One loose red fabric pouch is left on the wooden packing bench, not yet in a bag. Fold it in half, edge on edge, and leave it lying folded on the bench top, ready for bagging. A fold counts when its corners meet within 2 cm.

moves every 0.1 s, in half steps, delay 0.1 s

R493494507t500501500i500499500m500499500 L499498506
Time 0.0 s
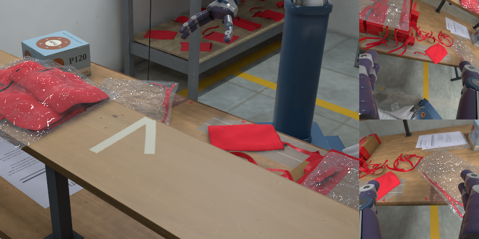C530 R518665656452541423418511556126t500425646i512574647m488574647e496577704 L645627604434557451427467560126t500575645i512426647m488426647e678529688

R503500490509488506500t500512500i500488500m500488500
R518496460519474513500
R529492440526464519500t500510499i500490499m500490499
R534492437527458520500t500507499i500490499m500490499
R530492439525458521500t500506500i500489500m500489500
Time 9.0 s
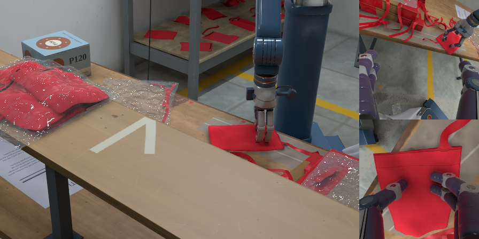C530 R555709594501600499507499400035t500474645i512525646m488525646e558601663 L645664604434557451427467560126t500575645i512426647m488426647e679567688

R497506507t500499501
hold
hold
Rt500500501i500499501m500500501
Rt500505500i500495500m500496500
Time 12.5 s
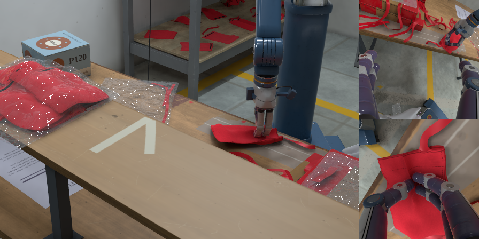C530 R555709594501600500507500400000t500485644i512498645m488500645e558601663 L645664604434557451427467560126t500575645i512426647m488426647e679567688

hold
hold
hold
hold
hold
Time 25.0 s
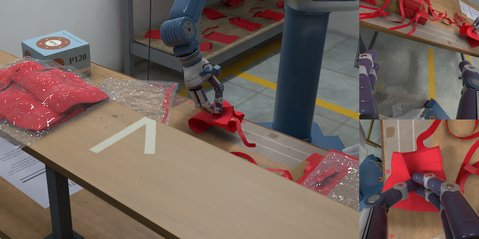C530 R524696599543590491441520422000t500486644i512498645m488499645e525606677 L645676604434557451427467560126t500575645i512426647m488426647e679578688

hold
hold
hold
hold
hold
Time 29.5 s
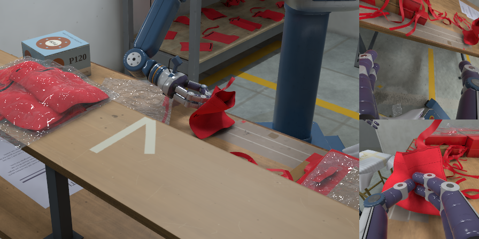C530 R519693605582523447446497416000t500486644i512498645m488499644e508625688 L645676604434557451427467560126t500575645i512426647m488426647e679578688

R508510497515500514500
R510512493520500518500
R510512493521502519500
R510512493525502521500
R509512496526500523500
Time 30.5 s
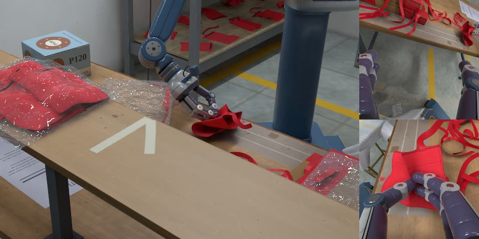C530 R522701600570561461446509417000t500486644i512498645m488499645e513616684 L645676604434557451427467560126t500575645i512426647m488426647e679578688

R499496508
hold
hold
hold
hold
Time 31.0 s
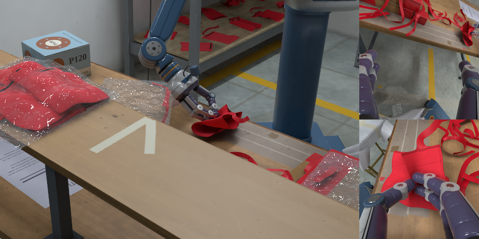C530 R522701600570561461446509417000t500486644i512498645m488499645e513616684 L645676604434557451427467560126t500575645i512426647m488426647e679578688

R502492503510500510500
R507486500518500519500
R511484495522500524500
R509488496523502523500
R508490497523502523500
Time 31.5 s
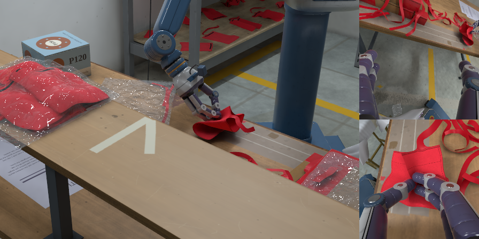C530 R524699598560575472445514418000t500486644i512498645m488499645e517611681 L645676604434557451427467560126t500575645i512426647m488426647e679578688

R508494497523502523500
R506496501515502514500
hold
hold
hold
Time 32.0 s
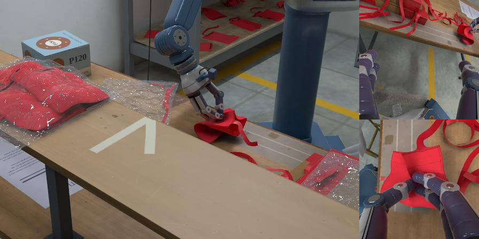C530 R525699597552583480443517420000t500486644i512498645m488499645e522610678 L645676604434557451427467560126t500575645i512426647m488426647e679578688

hold
hold
hold
hold
hold
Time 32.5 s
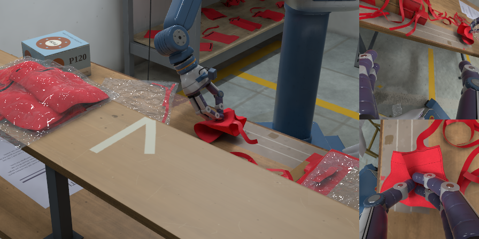C530 R525699597552583480443517420000t500486644i512498645m488499645e522610678 L645676604434557451427467560126t500575645i512426647m488426647e679578688

R506494498509500509500
R516494488518500514500
R524498483520500518500
R525504487516500516500
R518502497509502509500
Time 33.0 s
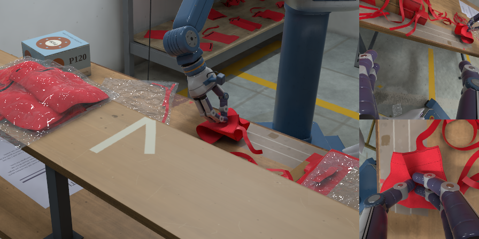C530 R529700593544590491441521422000t500486644i512498645m488499645e531614671 L645676604434557451427467560126t500575645i512426647m488426647e679578688

R506498508502502503500
hold
hold
hold
hold
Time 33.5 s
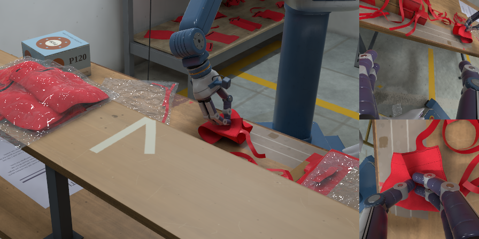C530 R530700592542590492441521422000t500486644i512498645m488499645e532615670 L645676604434557451427467560126t500575645i512426647m488426647e679578688

hold
hold
hold
hold
hold
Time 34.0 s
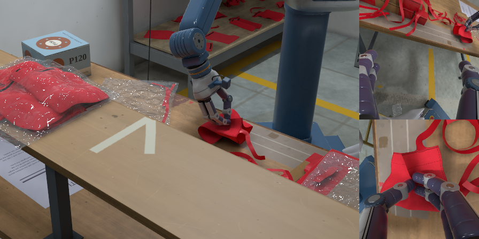C530 R529700592543590492441521422000t500486644i512498645m488499645e532615670 L645676604434557451427467560126t500575645i512426647m488426647e679578688

hold
hold
R504504509497502500500
R507514507496502498500
R507518507495502496500
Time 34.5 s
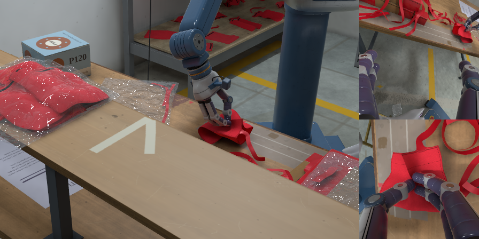C530 R530702591543590491441521422000t500486644i512498645m488499645e532616670 L645676604434557451427467560126t500575645i512426647m488426647e679578688

R506518508495502496500
R505520511496502498500
R504518512496502498500
R504510512
R499500513
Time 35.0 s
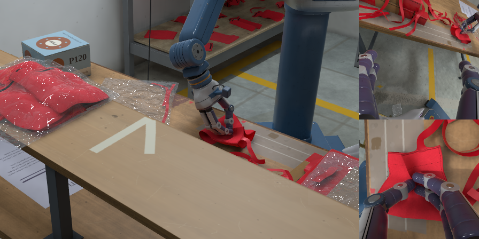C530 R531707591546588488441520422000t500486644i512498645m488499645e532620669 L645676604434557451427467560126t500575645i512426647m488426647e679578688

R498482514496502498500
R493470517492502496500
R486464522489502491500
R483468524484500487500
R479474530480500482500
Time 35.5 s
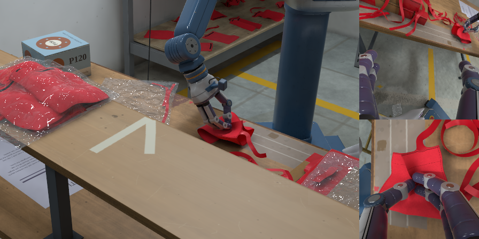C530 R529702592551584481442517420000t500486644i512498645m488499645e527613674 L645676604434557451427467560126t500575645i512426647m488426647e679578688

R478480531476502480500
R476486529474502477500
R476492529474502477500
R476496529475500476500
R478496528475500476500
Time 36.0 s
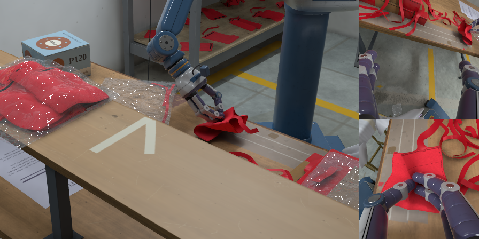C530 R524699598566565464445510417000t500486644i512498645m488499644e515613682 L645676604434557451427467560126t500575645i512426647m488426647e679578688

R476500529474500477500
R476502529475502479500
R482502523485502486500
hold
hold
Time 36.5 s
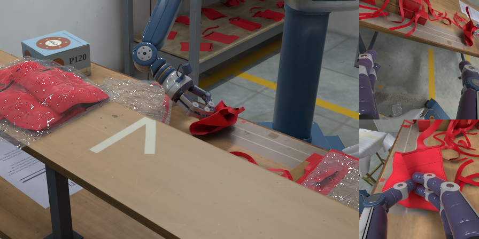C530 R520700602575548454446505416000t500486644i512498645m488499644e510620685 L645676604434557451427467560126t500575645i512426647m488426647e679578688

hold
hold
hold
hold
R500494507
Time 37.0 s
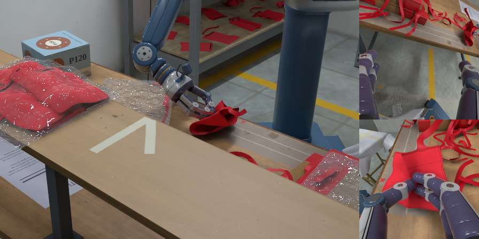C530 R520700602575548454446505416000t500486644i512498645m488499644e510620685 L645676604434557451427467560126t500575645i512426647m488426647e679578688

hold
hold
hold
hold
hold
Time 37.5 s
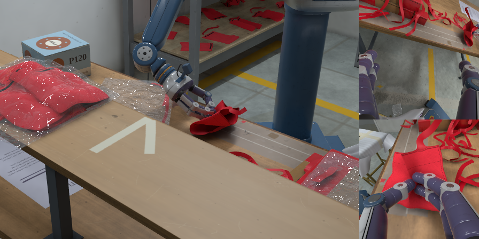C530 R520699602575548454446505416000t500486644i512498645m488499644e510620685 L645676604434557451427467560126t500575645i512426647m488426647e679578688

hold
hold
hold
R495496511489500491500
R493494515477500482500
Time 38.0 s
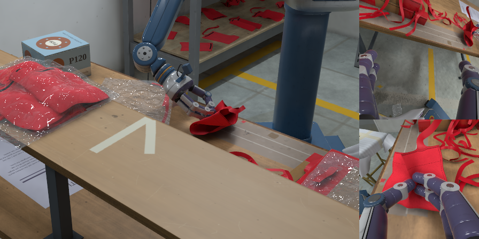C530 R520699602576545453446504416000t500486644i512498645m488499644e510621685 L645676604434557451427467560126t500575645i512426647m488426647e679578688

R491496519474500477500
R492496516475502479500
R493500517484500487500
R494506516495500496500
R494510516505500504500
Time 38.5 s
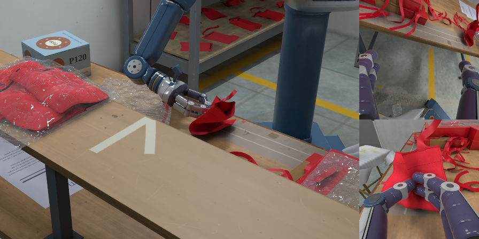C530 R518700604581526448447497415000t500486644i512498645m488499644e511631684 L645676604434557451427467560126t500575645i512426647m488426647e679578688

R493512515509502509500
R495506513507502507500
hold
R499496508
hold
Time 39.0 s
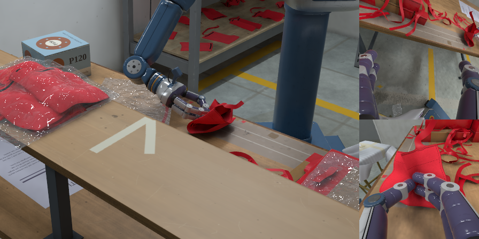C530 R517702605580531449447499415000t500486644i512498645m488499644e510630685 L645676604434557451427467560126t500575645i512426647m488426647e679578688

hold
hold
hold
hold
hold
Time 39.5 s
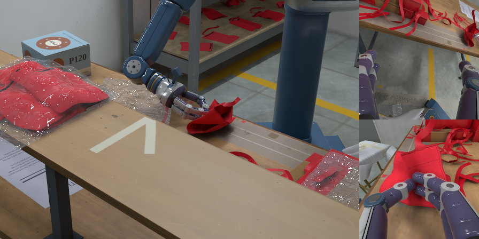C530 R517703605580531449447499415000t500486644i512498645m488499644e510631685 L645676604434557451427467560126t500575645i512426647m488426647e679578688

hold
hold
hold
hold
hold
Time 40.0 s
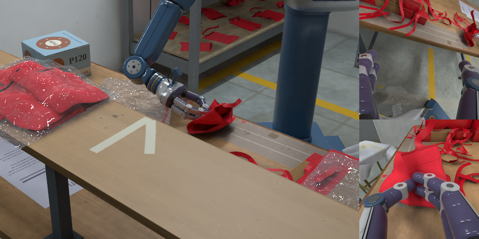C530 R517703605580531449447499415000t500486644i512498645m488499644e510631685 L645676604434557451427467560126t500575645i512426647m488426647e679578688

hold
hold
hold
R495498511502500503500
R490502517506500505500
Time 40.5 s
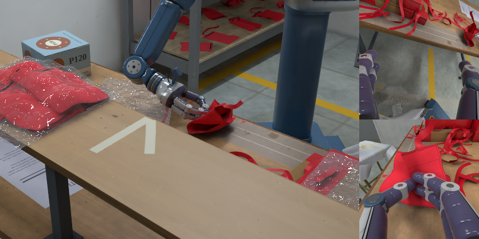C530 R517703606580532449447499415000t500486644i512498645m488499644e510631685 L645676604434557451427467560126t500575645i512426647m488426647e679578688

R486502522
R486498522502502503500
R486498522
R486498522502500503500
hold
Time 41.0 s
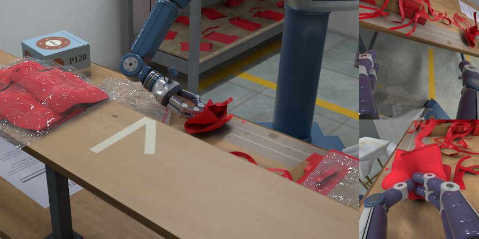C530 R513704610579535450447500415000t500486644i512498645m488499644e508630687 L645676604434557451427467560126t500575645i512426647m488426647e679578688

hold
hold
hold
hold
hold
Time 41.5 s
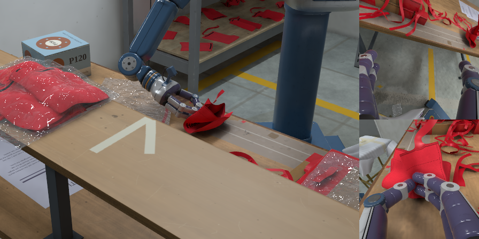C530 R513704610579536450447500415000t500486644i512498645m488499644e508630688 L645676604434557451427467560126t500575645i512426647m488426647e679578688

hold
hold
hold
hold
R497494512498494504500
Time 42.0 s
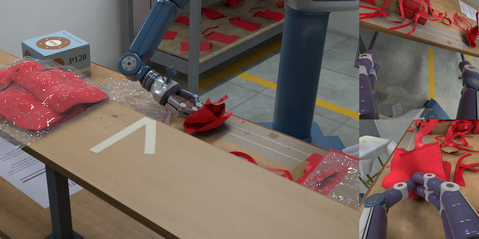C530 R513704610579536450447500415000t500486644i512498645m488499644e508630688 L645676604434557451427467560126t500575645i512426647m488426647e679578688

R492492516495486506500
R490494517495484506500
R493494517496486505500
R499494516
R502494513500498500500
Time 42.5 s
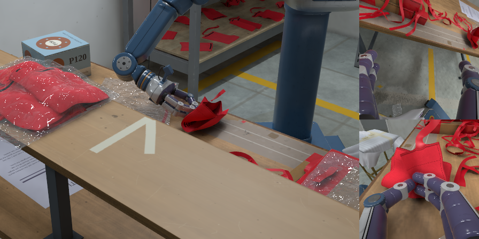C530 R511704612583537459457496410000t500486644i512498645m488499644e509636686 L645676604434557451427467560126t500575645i512426647m488426647e679578688

hold
hold
hold
hold
hold
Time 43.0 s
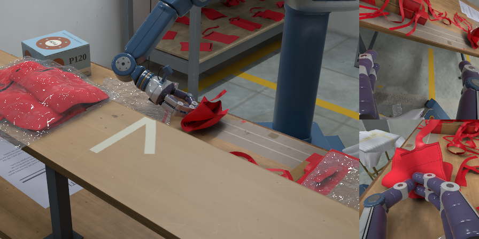C530 R510704612583537459457496410000t500486644i512498645m488499644e510636686 L645676604434557451427467560126t500575645i512426647m488426647e679578688

hold
R501496512502500503500
R498500514503502505500
R494500516502502506500
R493498517
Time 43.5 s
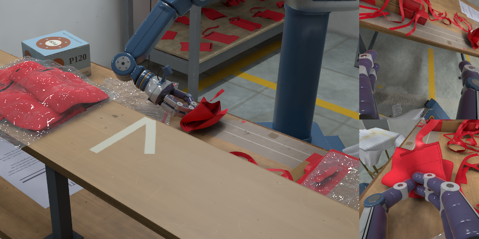C530 R509705613582539459457496410000t500486644i512498645m488499644e509636687 L645676604434557451427467560126t500575645i512426647m488426647e679578688

R493496517502500503500
R494496516
R498496514
hold
hold
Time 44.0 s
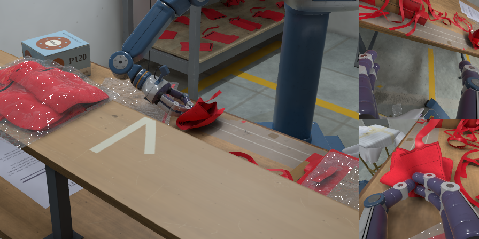C530 R507706615582540460457497410000t500486644i512498645m488499644e509637687 L645676604434557451427467560126t500575645i512426647m488426647e679578688

hold
hold
hold
R506492505512504513500
R510492503523504528500
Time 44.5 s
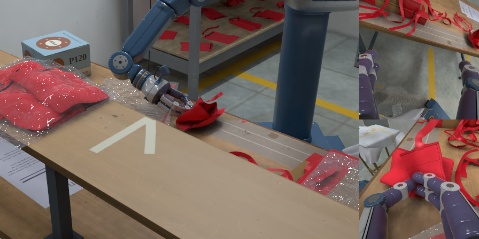C530 R508706615581544461457498410000t500486644i512498645m488499644e508634687 L645676604434557451427467560126t500575645i512426647m488426647e679578688

R510488503528504536500
R509490506530504535500
R508492504530504535500
R507494503528506536500
R508494501528508536500
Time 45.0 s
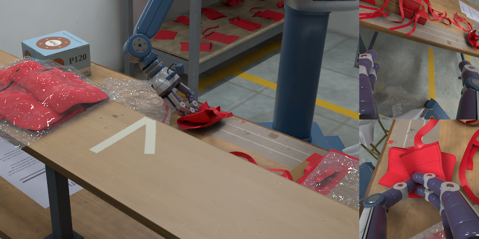C530 R510706614561574473453507412000t500486644i512498645m488499645e507615690 L645676604434557451427467560126t500575645i512426647m488426647e679578688

R508492504526508533500
R503494505518504522500
hold
hold
hold
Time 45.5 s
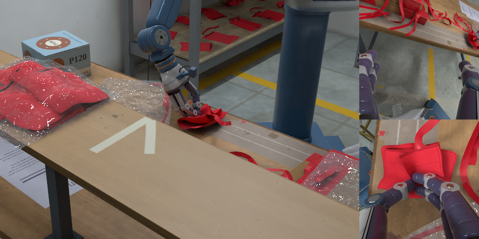C530 R511706613548586482449510415000t500486644i512498645m488499645e510610688 L645676604434557451427467560126t500575645i512426647m488426647e679578688

hold
R503496510506506515500
R507498510513510528500
R510496510517512534500
R508496511517510534500
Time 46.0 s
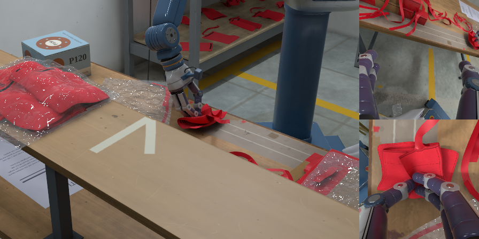C530 R512707613534593486443508418000t500486644i512498645m488499645e512604688 L645676604434557451427467560126t500575645i512426647m488426647e679578688

R507498510516508536500
R506500508516508536500
R507502510516508536500
R507502510514506534500
R503504508511504522500
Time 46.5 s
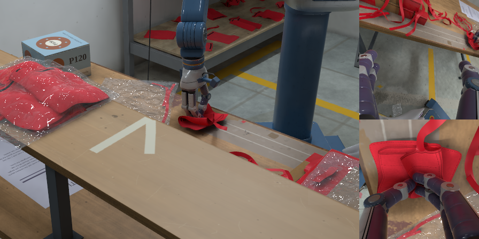C530 R513708614503600498437500422000t500486644i512498645m488499645e522598682 L645676604434557451427467560126t500575645i512426647m488426647e679578688

R500508507
hold
hold
R497500510t500500499i500504500m500505501
Rt500489502i500520502m500521503
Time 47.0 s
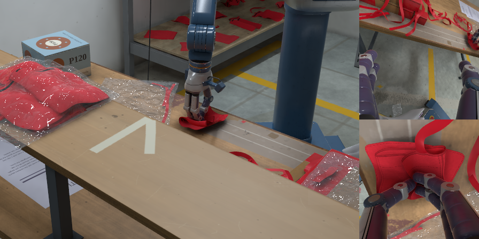C530 R514709614500600500437500423000t500486643i512499645m488499645e525599680 L645676604434557451427467560126t500575645i512426647m488426647e679578688

Rt500481502i500533501m500531502
Rt500480502i500530501
Rt500483501i500527500m500527500
Rt500487500i500520499m500521499
Ri500515499m500518499
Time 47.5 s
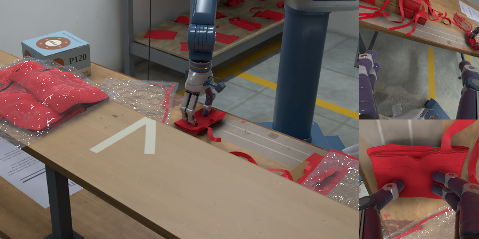C530 R514709614500600500437500423051t500466645i512535646m488533646e525599680 L645676604434557451427467560126t500575645i512426647m488426647e679578688

Rt500493500
Rt500502501i500498501m500498501
Rt500509500i500490501m500490501
Rt500513498i500486500m500486500
Rt500511498
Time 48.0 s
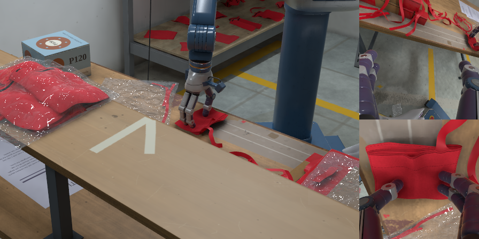C530 R514709614500600500437500423047t500470645i512534646m488533646e525599680 L645676604434557451427467560126t500575645i512426647m488426647e679578688

Rt500508498i500491499m500491499
Rt500504500m500494500
Rt500501501m500496501
Ri500499501m500498501
Rt500499501
